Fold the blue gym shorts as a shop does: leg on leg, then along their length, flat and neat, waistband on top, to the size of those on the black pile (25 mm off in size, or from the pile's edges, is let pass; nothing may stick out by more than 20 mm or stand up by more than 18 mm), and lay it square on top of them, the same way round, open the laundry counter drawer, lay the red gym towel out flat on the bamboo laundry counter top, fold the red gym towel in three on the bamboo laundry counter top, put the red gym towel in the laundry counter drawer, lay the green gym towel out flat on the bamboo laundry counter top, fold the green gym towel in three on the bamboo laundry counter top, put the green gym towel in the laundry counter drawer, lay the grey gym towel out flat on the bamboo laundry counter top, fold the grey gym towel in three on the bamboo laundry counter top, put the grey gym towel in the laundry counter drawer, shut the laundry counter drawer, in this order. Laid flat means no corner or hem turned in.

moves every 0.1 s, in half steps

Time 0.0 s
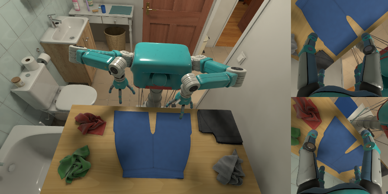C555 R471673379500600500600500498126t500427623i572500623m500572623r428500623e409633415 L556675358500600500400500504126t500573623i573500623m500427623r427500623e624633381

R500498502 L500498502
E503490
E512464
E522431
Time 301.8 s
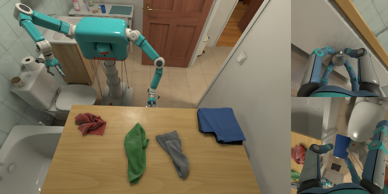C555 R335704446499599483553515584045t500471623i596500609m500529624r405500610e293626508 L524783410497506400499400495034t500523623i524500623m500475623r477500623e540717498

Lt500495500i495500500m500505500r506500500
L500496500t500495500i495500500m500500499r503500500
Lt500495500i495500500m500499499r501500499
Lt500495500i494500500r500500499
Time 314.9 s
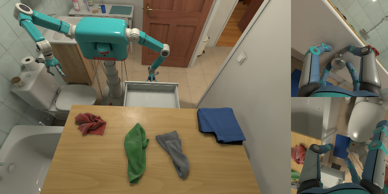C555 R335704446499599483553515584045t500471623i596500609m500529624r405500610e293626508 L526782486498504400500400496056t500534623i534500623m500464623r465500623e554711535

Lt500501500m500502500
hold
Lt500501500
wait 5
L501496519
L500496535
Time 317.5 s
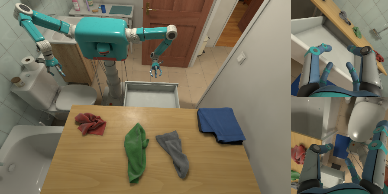C555 R335704446499599483553515584045t500471623i596500609m500529624r405500610e293626508 L535746485506529404497404471056t500535623i534500623m500465623r466500623e561664534

L498478456504500501500
L497480453504500499500
L495482451
L494486448502500501500
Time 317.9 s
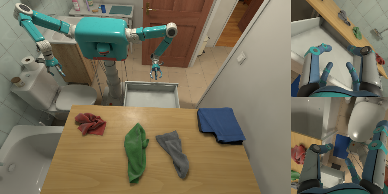C555 R335704446499599483553515584045t500471623i596500609m500529624r405500610e293626508 L534742475506531405496405469056t500535623i534500623m500465623r466500623e560658532

L493488450504500501500
L493490452
L491492452502500499500
L491496458
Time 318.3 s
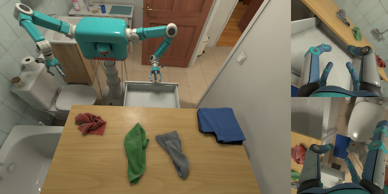C555 R335704446499599483553515584045t500471623i596500609m500529624r405500610e293626508 L532740464506533406497406466056t500535623i534500623m500465623r466500623e559658530

L496498476502500501500
hold
hold
L499498502
hold
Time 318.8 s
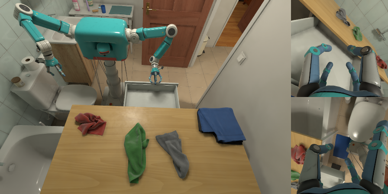C555 R335704446499599483553515584045t500471623i596500609m500529624r405500610e293626508 L532741460505534406497406465056t500535623i534500623m500465623r466500623e560659530

L496498499499500502500
L489500495500502506500
L479504486501506513500
L469508479503510518500
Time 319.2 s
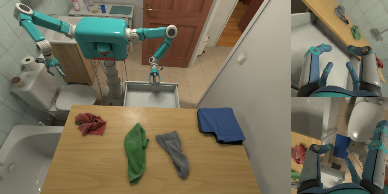C555 R335704446499599483553515584045t500471623i596500609m500529624r405500610e293626508 L528742458500535406502406465056t500535623i534500623m500465623r466500623e560660529

L458508473504512524500
L447508468506516529500
L433510464509520534500e502524478
L424508462511522536500e500526469
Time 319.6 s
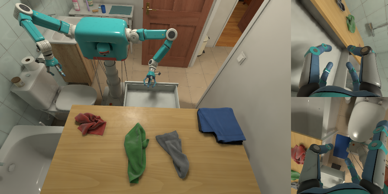C555 R335704446499599483553515584045t500471623i596500609m500529624r405500610e293626508 L515744451480538410518411459056t500535623i534500623m500465623r466500623e560665526

L416506460514524537500
L407504461520528539500
L400500465525530538500
L397496469528530535500e493528452
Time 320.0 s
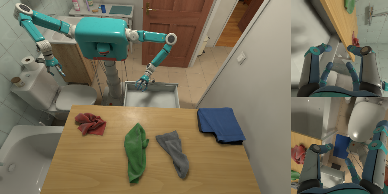C555 R335704446499599483553515584045t500471623i596500609m500529624r405500610e293626508 L493745443450541424531426440056t500535623i534500623m500465623r466500623e560672519

L397494473533532530500e489524443
L398490478537532523500e484522439
L403488483539530515500e479522436
L408484488541530509500e477516435
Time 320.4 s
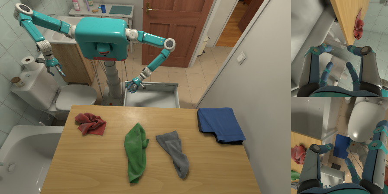C555 R335705446499599483553515584045t500471623i596500609m500529624r405500610e293627508 L470743439428549451524451416056t500535623i534500623m500465623r466500623e557677506

L417480491543528502500e473510434
L427478494544522492500e466502430
L439478495542516483500e463494431
L450474494538512475500e459488432
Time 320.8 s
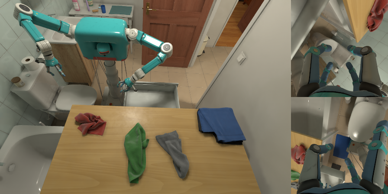C555 R335704446499599483553515584045t500471623i596500609m500529624r405500610e293626508 L455740438428566481507480402056t500535623i534500623m500465623r466500623e549677491

L460472493535508470500e456488436
L472466490531502465500e453482439
L480462488525496461500e450472442
L487458488520490460500e450470449
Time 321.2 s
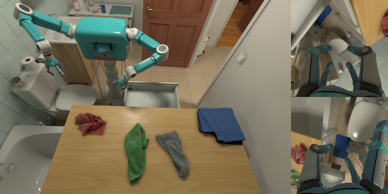C555 R335704446499599483553515584045t500471623i596500609m500529624r405500610e293626508 L450733435448586497505500400056t500535623i534500623m500465623r466500623e539673477

L491456487514486458500e449470452
L496454486509484461500e449468459
L497450487504484464500e453464466
L499452487501482467500e454468470
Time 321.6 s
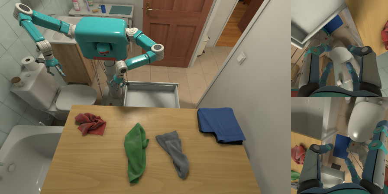C555 R335705446499599483553515584045t500471623i596500609m500529624r405500610e293626508 L450723432475597498517502401056t500535623i534500623m500465623r466500623e529666468

L501452490499482468500e459470476
L502454492496484472500e464470481
L502462494496486478500e469478485
L501468496496488484500
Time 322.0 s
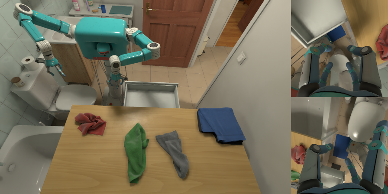C555 R335704446499599483553515584045t500471623i596500609m500529624r405500610e293626508 L451715430495600493529495404056t500535623i534500623m500465623r466500623e521660464

L501474498495492488500
L502484499496494493500
L500492500
L499496502501500498500
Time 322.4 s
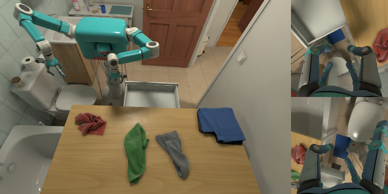C555 R335704446499599483553515584045t500471623i596500609m500529624r405500610e293626508 L451712429500600491532492406056t500535623i534500623m500465623r466500623e518657463

hold
hold
Li501500500m500499500r499500500
Lt500507502i509500502m500493502r491500502
Lt500519504i530500502m500481503r473500503
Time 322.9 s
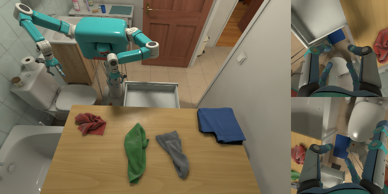C555 R335704446499599483553515584045t500471623i596500609m500529624r405500610e293626508 L451712430500600491531492405062t500538624i538500624m500462624r461500624e518657463

Lt500528502i552500492m500469501r449500492
Lt500530498i547500488m500469498r452500488
Lt500521497i531500487m500478497
Lt500512497r487500492
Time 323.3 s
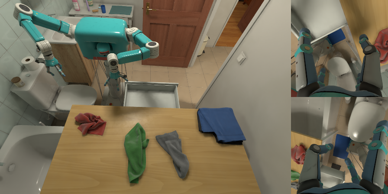C555 R335704446499599483553515584045t500471623i596500609m500529624r405500610e293626508 L451712430500600491531492405126t500570624i588500615m500430624r412500615e518657463

Li509500493r492500493
Li507500494r493500494
B502500500
B511500500
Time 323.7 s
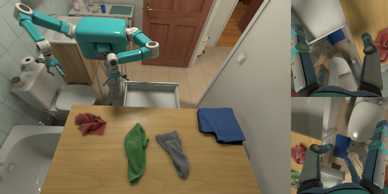C555 R335704446499598483553515584045t500471623i596500609m500529624r405500610e293626508 L451712429500600491531491405126t500573623i596500609m500427623r405500609e518657462

B525500500
B538500500
B543500499
B540500499
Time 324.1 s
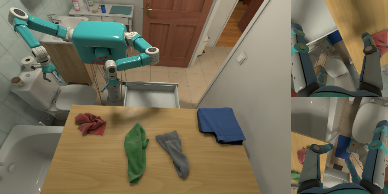C555 R334705428499599483553515584045t500471623i596500609m500529624r405500610e293626493 L450712411500600492531492405126t500573623i596500608m500427623r404500609e518657448

B529500499
B515500499
hold
hold
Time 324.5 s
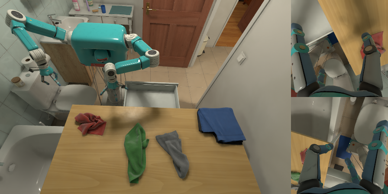C555 R334704424499599483553515584045t500471623i596500609m500529624r405500610e292626485 L450712407500600491531492405126t500573623i596500608m500427623r404500609e517657440

hold
hold
hold
hold
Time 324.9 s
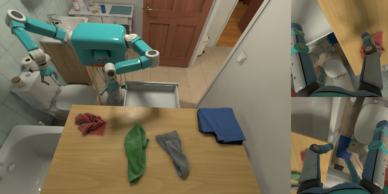C555 R334704423499599483553515584045t500471623i596500609m500529624r405500610e292626485 L450712407500600491531492405126t500573623i596500608m500427623r404500609e517657440

B501500500
B508500500
B521500500
B535500500
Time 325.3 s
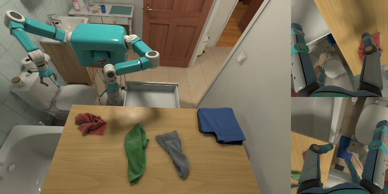C555 R334704417499598482553515584045t500471623i596500609m500529624r405500610e292626481 L450711401500600491531491405126t500573623i596500608m500427623r404500609e517657435

B546500500
B553500500
B557500501
B556500501
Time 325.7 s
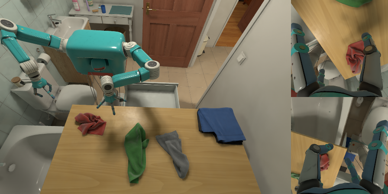C555 R333704393499599483553515584045t500471623i596500609m500529624r405500610e292626458 L449712377500600491531492405126t500573623i596500608m500427623r404500609e516657413

B550500501
B542500501
B529500501
B514500501
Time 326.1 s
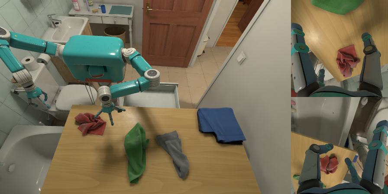C555 R333705377499599483553515584045t500471623i596500609m500529624r405500610e291626440 L449712360500600492531492405126t500573623i596500608m500427623r404500609e516657395

hold
hold
hold
hold
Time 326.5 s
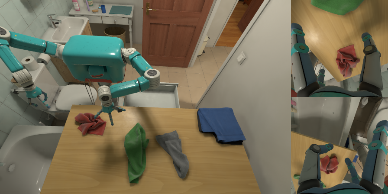C555 R333704377499599483553515584045t500471623i596500609m500529624r405500610e291626439 L449712361500600491531492405126t500573623i596500608m500427623r404500609e516657394

hold
hold
hold
hold
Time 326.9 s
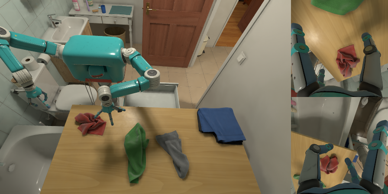C555 R333704377499599483553515584045t500471623i596500609m500529624r405500610e291626439 L449712361500600491531492405126t500573623i596500608m500427623r404500609e516657394

B500500500 E499500
E486501
E462503
E440504
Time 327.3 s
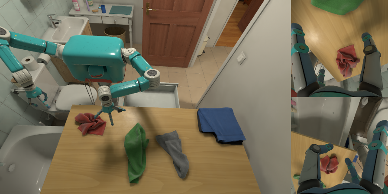C555 R333704377499599483553515584045t500471623i596500609m500529624r405500610e291626439 L449712361500600491531492405126t500573623i596500608m500427623r404500609e516657394

E434504
E450503
hold
hold
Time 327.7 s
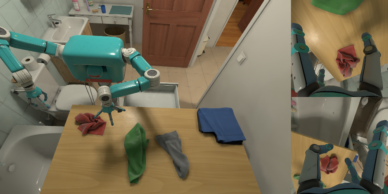C555 R333704377499599483553515584045t500471623i596500609m500529624r405500610e291626439 L449712361500600491531492405126t500573623i596500608m500427623r404500609e516657394

hold
hold
hold
hold
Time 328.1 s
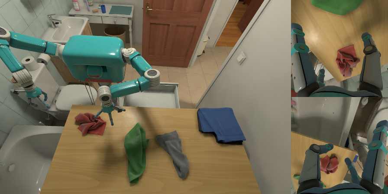C555 R333704377499599483553515584045t500471623i596500609m500529624r405500610e291626439 L449712361500600491531492405126t500573623i596500608m500427623r404500609e516657394

hold
R498496502
R492494502
R484492500496502502500
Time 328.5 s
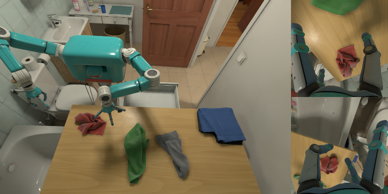C555 R331704377499598483553515584045t500471623i596500609m500529624r405500610e291626440 L449712361500600491531492405126t500573623i596500608m500427623r404500609e516657394

R474490501494504504500
R464486503494506504500e487498524
R454484503494506504500e485498530
R448482505492506504500e479502535
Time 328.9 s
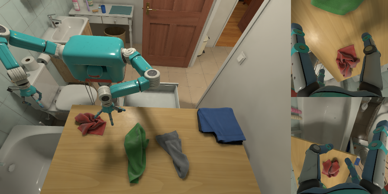C555 R323702377495597478556521580045t500471623i596500609m500529624r405500610e288626445 L449712361500600491531492405126t500573623i596500608m500427623r404500609e516657394

R444484507492508504500e475506539
R440486510490510504500e471512541
R438488512490508502500e467520545
R438492514492508502500e467524545
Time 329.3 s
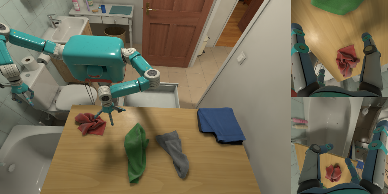C555 R310699379492596472560527575045t500471623i596500609m500529624r405500610e281629454 L449712361500600491531492405126t500573623i596500608m500427623r404500609e516657394

R442500516492508500500e465532541
R450506515492506500500e463540539
R458514515494502498500e465548533
R468524513496500496500e465554527
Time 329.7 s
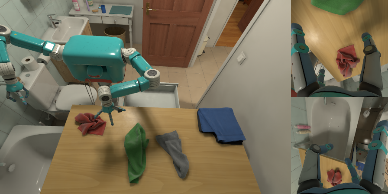C555 R300702382492594467563530572045t500471623i596500609m500529624r405500610e273638463 L449712361500600491531492405126t500573623i596500608m500427623r404500609e516657394

R482530508496498494500e466560517
R496536504496494494500e468566509
R512540500496490494500e474570497
R528542493498486494500e478572483
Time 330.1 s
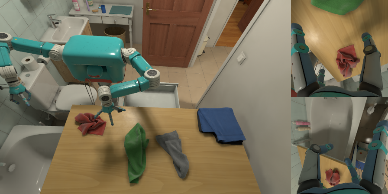C555 R301711382499593464560529575045t500471623i596500609m500529624r405500610e266653465 L449712361500600491531492405126t500573623i596500608m500427623r404500609e516657394

R544542489498482494500e483572470
R560540484498478494500e489572458
R572536482496474496500e497566448
R581530480496470498500e504558438
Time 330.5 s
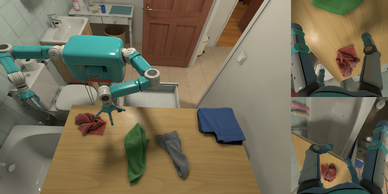C555 R315720378509592463546529584045t500471623i596500609m500529624r405500610e264668456 L449712361500600491531492405126t500573623i596500608m500427623r404500609e516657394

R590524482496468500500e510550432
R594518486494466504500e518540427
R596514489492464506500e524530425
R594508494492464506500e530520425
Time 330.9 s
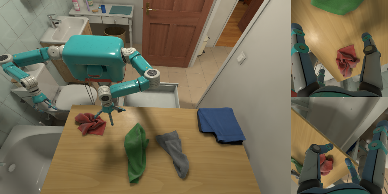C555 R336724375516591462521534592045t500471623i596500609m500529624r405500610e268677440 L449712361500600491531492405126t500573623i596500608m500427623r404500609e516656394

R590504496492466508500e532514427
R584500500492466510500e534506431
R578500506490466510500e536496437
R570498508490470510500e537492443
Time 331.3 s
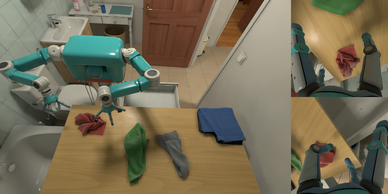C555 R354725375518590461494541591045t500471623i596500609m500529624r405500610e275679424 L449712361500600491531492405126t500573623i596500608m500427623r404500609e516657394

R562496508490472510500e537492449
R554496509492476510500e537486453
R544496511492478510500e533486461
R536494509492482510500e529488467
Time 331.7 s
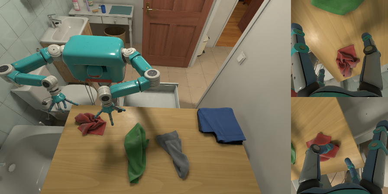C555 R365724377518589458475545585045t500471623i596500609m500529624r405500610e283676414 L449712361500600491531492405126t500573623i596500608m500427623r404500609e516657394

R528496509494486508500e525490473
R520498507496488504500e514492486
R512496506496492502500e510492492
R506496504498496502500e508498494
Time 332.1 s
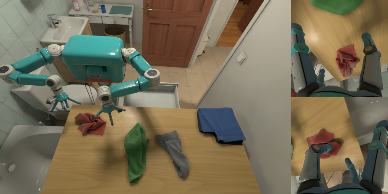C555 R369724378518588457467547582045t500471623i596500609m500529624r405500610e287674410 L449712361500600491531492405126t500573623i596500608m500427623r404500609e516657394

Re502502498
hold
R500498502
hold
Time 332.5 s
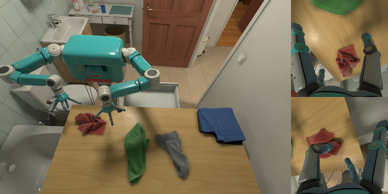C555 R369724378518588457466547582045t500471623i596500609m500529624r405500610e287674409 L449712361500600491531492405126t500573623i596500608m500427623r404500609e516656394

R502498502t500502500m500496499r499500499 L500498500500502500500t500493500m500507500
R508498504498500500500t500509497i499500501m500487495r501500500 L498496500500510500500t500487500m500512500
R514500506t500503499i500500499m500495498r499500499 L496496498502518500500t500488500
R516502508498500500500t500500501m500501501r497500497 L494498498502520500500t500490500m500510499
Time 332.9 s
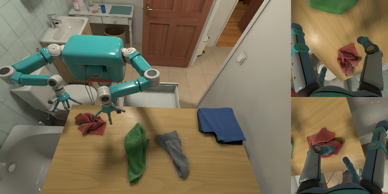C555 R371725378518588456466547581032t500476622i595500610m500522621r407500612e289675408 L448712360499600492523493403109t500561623i596500608m500439624r404500609e516657394

R516502508496500500500t500497502r498500498 L494500496500522500500t500493500m500510499
R516502508496498498500t500498501r497500497 L494500496500524500500t500495500m500511500
R518502508i502500498r498500498 L494498496502524500500t500495500m500512500
R518502508498500500500i502500498r498500498 L494498496502524500500t500495500m500512500
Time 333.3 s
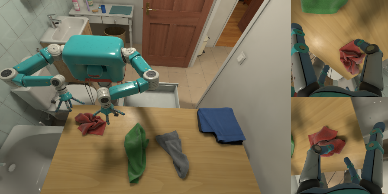C555 R375726380519587454466549580040t500473623i593500612m500526623r407500612e292677406 L447712359498600494505494400089t500554623i596500608m500451623r404500609e514658393

R518502508496500500500i502500498 L494500496502526500500t500493500m500512500
R520504509496498500500i502500498r498500498 L494502496502526500500t500492500m500512500
R520504509496498500500i504500496r496500496 L492502496500528500500t500492500m500512500
R518504508 L492502494500530500500t500492500m500512500
